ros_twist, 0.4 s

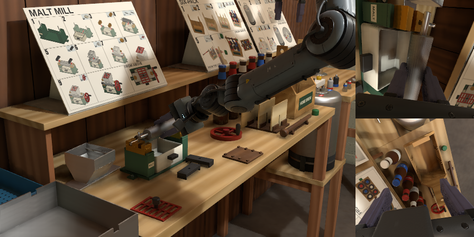R 396 -420 1174, 2 2 -100, -98 22 -2, 94. L 407 388 920, 85 1 -53, 53 0 85, 31. Base. Camera -347 1329 1332, 57 -76 -30, -80 -60 0

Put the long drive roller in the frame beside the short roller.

right_twist: {linear: {x: 0.000, y: 0.000, z: 0.000}, angular: {x: 0.00, y: 0.00, z: 0.00}}
right_gripper: {position: 0.094}
left_twist: {linear: {x: 0.001, y: 0.001, z: -0.015}, angular: {x: 0.00, y: 0.00, z: 0.00}}
left_gripper: {position: 0.000}
cmd_vel: {linear: {x: 0.000, y: 0.000}, angular: {z: 0.000}}
